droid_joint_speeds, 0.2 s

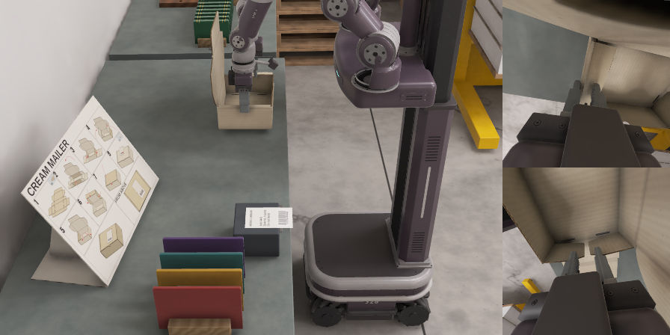R joints -5 28 28 102 -1 23 -82, 422 -160 79, 0 -1 -100, 100 -4 0, 32. L joints -16 42 -1 114 -3 25 18, 430 86 95, 1 2 -100, -1 -100 -2, 23. Torso joints 712. Base. Camera 357 1808 1103, 3 -81 -58, -100 -1 -3

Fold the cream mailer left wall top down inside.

[-0.01, 0.00, 0.00, 0.00, -0.02, 0.01, 0.03, 0.69, -0.11, -0.03, -0.01, -0.05, -0.32, 0.15, 0.96, 1.00, 0.001, 0.000, 0.000, 0.00]
